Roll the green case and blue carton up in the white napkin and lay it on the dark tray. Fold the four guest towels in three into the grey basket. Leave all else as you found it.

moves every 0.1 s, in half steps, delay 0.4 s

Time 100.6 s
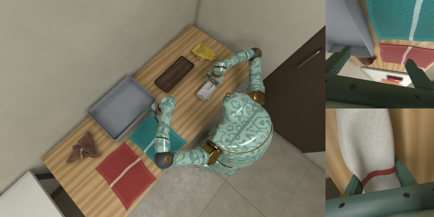C571 R586778393501600500427501569055e651734424 L472747310445581478546507412110e497705251

R468500489 B492486499
R470500490 B492485500
R470498490 B492485500
R470498490 B492484500
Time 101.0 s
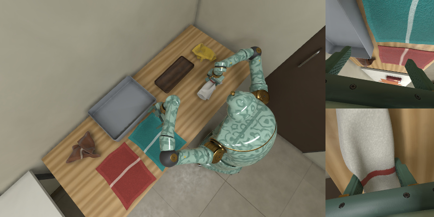C571 R587778393500600500427500569055e650733426 L479747312445581478546507412110e503705253

R468498489 B491484500
R468498489501500503500 B491485500
R468498489 B491485499
R468498489 B492485499
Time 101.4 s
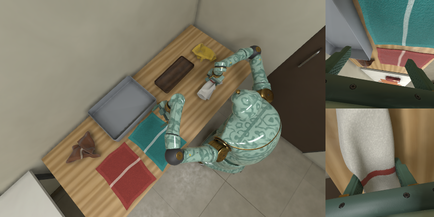C571 R587778393500600500427501569055e649733427 L485747314445581478546507412110e510705255

R470498490 B492485500
R470498490 B492485500
R470498490 B492485500
R471498491 B492486499
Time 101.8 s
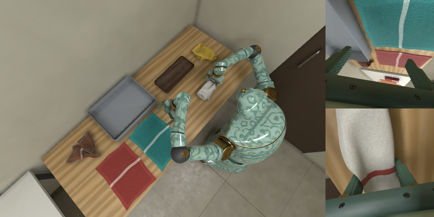C571 R587778393500600500428500569055e650732428 L492747317445581478546507411110e517705258

R471498491 B493486499
R473498491 B493487500
R475498492 B493488500
R477498493 B494489500
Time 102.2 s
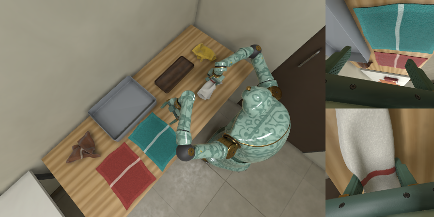C571 R587778394500600500428500569055e650732429 L499747319445581478546507411110e524705260

R477498493 B494489500
R479498493 B494490500
R481498494 B495490500
R483498494 B496491500
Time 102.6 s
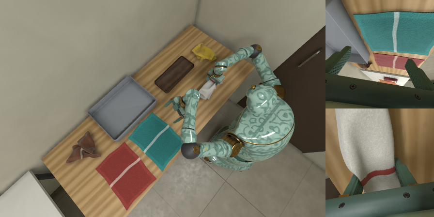C571 R587778394500600500428500569055e651731428 L505747321445581478546507411110e530705262

R485500495 B496492500
R487498496 B496494499
R489496494 B497495500
R493498496 B498496500
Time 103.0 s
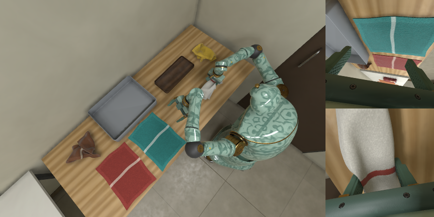C571 R588778394500600500428500569055e651731428 L510747322445581478546507411110e534705263

R494500498 B498497500
R496498499 B499498500
hold
hold
